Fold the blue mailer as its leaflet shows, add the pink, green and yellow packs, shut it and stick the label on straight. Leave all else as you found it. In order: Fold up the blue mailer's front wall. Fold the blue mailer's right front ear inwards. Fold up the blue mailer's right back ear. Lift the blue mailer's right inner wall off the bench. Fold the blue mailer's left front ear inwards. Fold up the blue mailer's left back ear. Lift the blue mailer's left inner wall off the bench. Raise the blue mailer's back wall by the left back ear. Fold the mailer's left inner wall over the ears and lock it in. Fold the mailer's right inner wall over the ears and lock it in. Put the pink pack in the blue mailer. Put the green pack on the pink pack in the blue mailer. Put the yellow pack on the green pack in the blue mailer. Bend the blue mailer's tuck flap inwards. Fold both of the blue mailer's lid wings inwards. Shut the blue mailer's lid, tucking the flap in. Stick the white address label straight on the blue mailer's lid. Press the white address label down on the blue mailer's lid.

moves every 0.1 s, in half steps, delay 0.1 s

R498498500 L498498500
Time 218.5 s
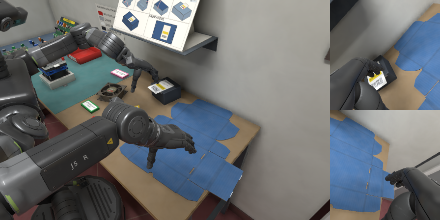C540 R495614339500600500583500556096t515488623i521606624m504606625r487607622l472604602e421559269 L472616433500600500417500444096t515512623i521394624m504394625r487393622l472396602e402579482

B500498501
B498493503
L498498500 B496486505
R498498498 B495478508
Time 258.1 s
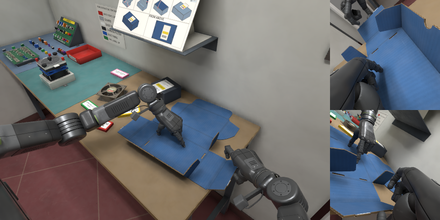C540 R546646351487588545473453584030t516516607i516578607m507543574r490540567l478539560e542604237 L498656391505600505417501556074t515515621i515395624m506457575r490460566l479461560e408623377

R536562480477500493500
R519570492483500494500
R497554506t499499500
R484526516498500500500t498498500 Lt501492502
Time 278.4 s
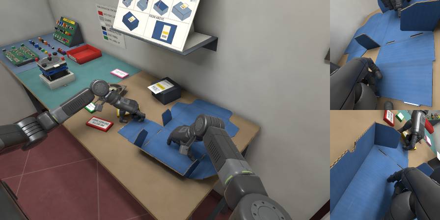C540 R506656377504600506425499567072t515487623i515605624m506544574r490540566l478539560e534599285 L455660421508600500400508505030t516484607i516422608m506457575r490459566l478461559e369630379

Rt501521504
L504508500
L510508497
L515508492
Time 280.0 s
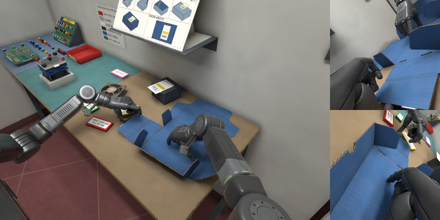C540 R506656377503600506425499567073t515486622i515604624m506544574r490540566l478539560e534599285 L457651419546589499411546505032t514486607i516422608m506457575r490459566l478461559e363637371

Rt501519504 L514492496497500512500
Rt501518504 L488536520499498524500t505498499
Rt501517504 L481566524500498530500
Rt501515504 L493568513501498530500t502502500
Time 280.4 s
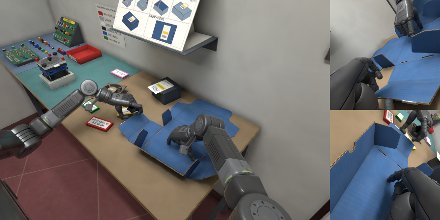C540 R506656377504600506426499567073t515486622i515605624m506544574r490540566l478539560e534599285 L458649419539592498408539506027t518481606i516422608m506457575r490459566l478461559e364634374

Rt501514503 L510548499501500522500
L523526487501500512500t500502500
L532508480500500504500t500502500
L537502474t500501500
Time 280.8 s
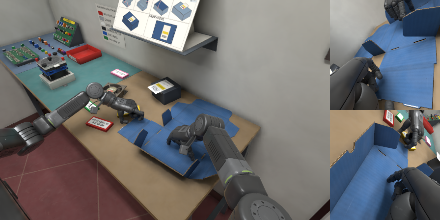C540 R506656377504600506425499567074t515485622i515604624m506544574r490540566l478539560e534599285 L456658421524597499403524505030t517484607i516422608m506457575r490459566l478461559e366633376

L539494473498500496500
Rt501514504 L539484473497500490500
L541458471496500486500t507494498
L546432466496500486500t509491496
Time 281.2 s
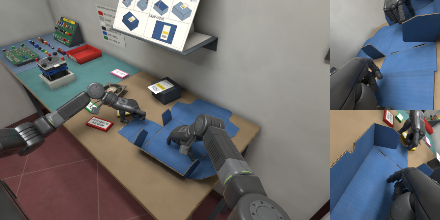C540 R506656377503600506425498566074t515485622i515603624m506544574r490540566l478539560e534599285 L458656419525597500403525506038t510492610i516422608m506457575r490459566l478461559e367633376

L558412459t511488495
L571416449t511486494
L580434444t509491495
L573434449t500500499
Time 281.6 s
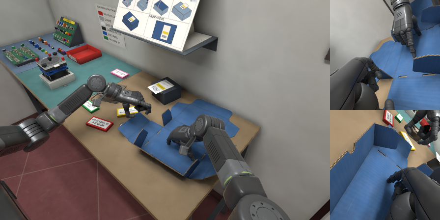C540 R506656377503600506426498567073t514485622i515604624m506544574r490540566l478539560e534599285 L469640411529596498405529506026t520480606i516422608m506457575r490459566l478461559e371631378

L574444443500498496500t496504502
L580458440t495506503
L583478438499500492500
L570490447499500490500
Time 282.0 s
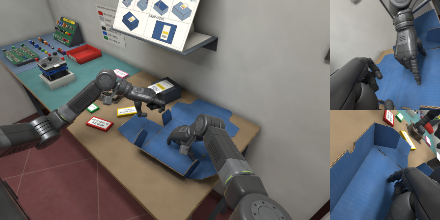C540 R506656377504600506425499567073t515486622i516605624m506544574r490540566l478539560e534599285 L483630400531595499405531505029t517483607i516422608m506457575r490459566l478461559e382629380

L526490481499500494500
L476480523500500504500
L445472549501500506500
L440474553499500506500
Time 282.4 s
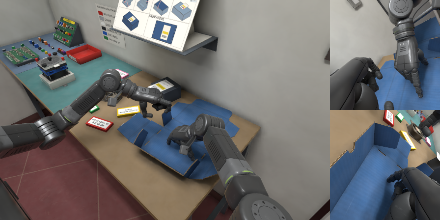C540 R506656377504600506425499567073t515486622i516605624m506544574r490540566l478539560e534599285 L487627396533594499406533505030t516484607i516422608m506457575r490459566l478461559e386629379

L440476553
Rt500514503 L444478551
L462486535
L486496516
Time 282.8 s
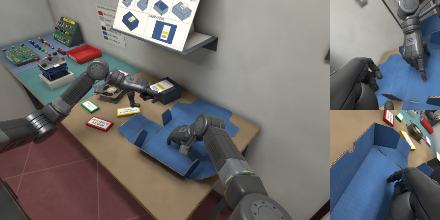C540 R506656377504600506425499567073t515486622i515604624m506544574r490540566l478539560e534599285 L474622407531595498405531505030t516484607i516422608m506457575r490459566l478461559e379625383

L500502504
Rt500514504
hold
hold
hold
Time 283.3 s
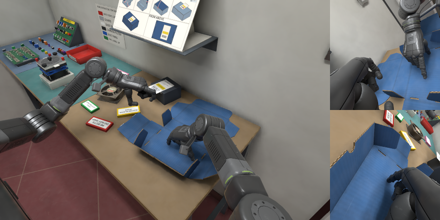C540 R506656377503600506425499567073t515485622i515604624m506544574r490540566l478539560e534599285 L473622408531595498405531505030t516484607i516422608m506457575r490459566l478461559e377624383

hold
hold
hold
hold
Ri501487503
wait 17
Rt501514503
hold
hold
Rt501514504
Ri502487503
hold
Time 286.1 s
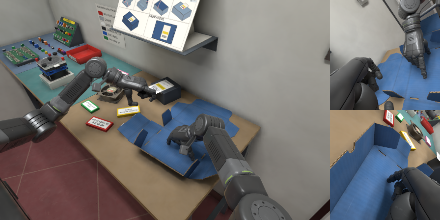C540 R506656377503600506425499566073t515485622i515604624m506544574r490540566l478539560e534599285 L473622408531595498405531505030t516484607i516422608m506457575r490459566l478461559e377624383

hold
hold
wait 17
L476532523500500504500
Ri501488503 L451564544501500508500
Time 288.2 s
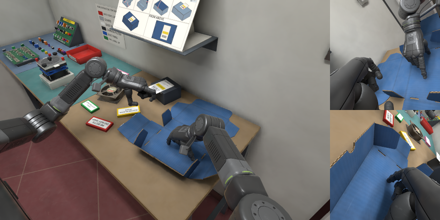C540 R506656377503600506425498567073t515485622i515604624m506544574r490540566l478539560e534599285 L473622408531595498405531505030t516484607i516422608m506457575r490459566l478461559e377624383

L432586558501500512500
L434586556501500510500
L447592544499500508500e465520480
L462600533
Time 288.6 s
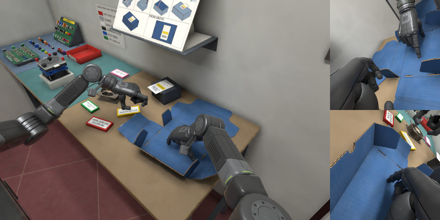C540 R506656377503600506425498566073t515485622i515604624m506544574r490540566l478539560e534599285 L463633415526597499404526505030t516484607i516422608m506457575r490459566l478461559e369626381

L482604518500500500500
L497598506502500496500
L510566497
L519532490
